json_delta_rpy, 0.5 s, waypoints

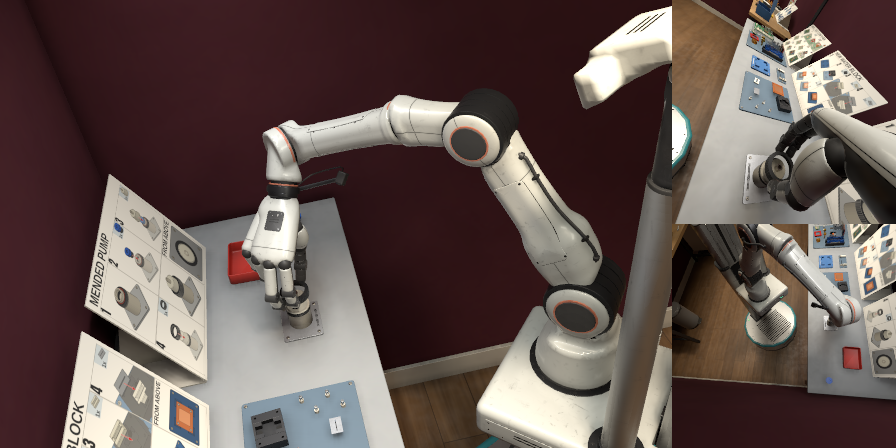R 590 166 100, 1 0 -100, -27 96 0, 50, tips 20 30 176, 35 99 179, 9 102 178, -14 61 80, -31 59 72. Base. Camera -155 887 1069, 50 -60 -62, -82 -55 -14

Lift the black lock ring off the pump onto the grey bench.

{"arm": {"position": {"x": 67.6, "y": 37.8, "z": 30.9}, "rotation": {"roll": -0.1, "pitch": 0.1, "yaw": -17.1}, "grip": 0.25, "thumb": {"thumb_x": 5.0, "thumb_y": 30.0, "thumb_z": -8.0}, "index": {"index_x": -2.9, "index_y": -17.6, "index_z": -4.1}, "middle": {"middle_x": -0.7, "middle_y": -14.3, "middle_z": -4.5}, "ring": {"ring_x": -0.6, "ring_y": -0.1, "ring_z": -0.6}, "little": {"little_x": 0.6, "little_y": -0.1, "little_z": -0.1}}}
